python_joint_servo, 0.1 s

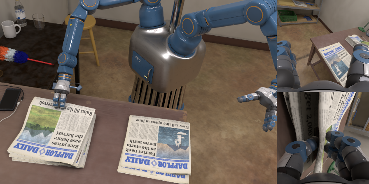R joints 19 82 26 69 -133 -6 59, 669 -4 843, 53 59 -62, 42 46 79, 6, tips 0 -16 116, 15 14 118, -15 12 117. L joints 86 27 -17 100 83 86 -34, 171 650 1091, 95 6 -31, 18 -91 36, 115, tips 0 72 116, 15 -71 117, -15 -71 117. Torso joints 256. Camera 1031 900 1833, -50 -53 -68, -78 62 10
right.servo_j([0.323, 1.438, 0.455, 1.212, -2.314, -0.103, 1.030])
right.gripper.move(0.006)
right.move_thumb(0.000, -0.016, 0.116)
right.move_index(0.015, 0.014, 0.118)
right.move_middle(-0.015, 0.012, 0.117)
left.servo_j([1.498, 0.475, -0.288, 1.744, 1.445, 1.498, -0.601])
left.gripper.move(0.115)
left.move_thumb(0.000, 0.072, 0.116)
left.move_index(0.015, -0.071, 0.117)
left.move_middle(-0.015, -0.071, 0.117)
torso.move(0.256)

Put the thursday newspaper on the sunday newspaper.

right.servo_j([0.389, 1.412, 0.502, 1.291, -2.325, -0.071, 0.985])
right.gripper.move(0.016)
right.move_thumb(0.000, -0.020, 0.115)
right.move_index(0.015, 0.016, 0.117)
right.move_middle(-0.015, 0.016, 0.117)
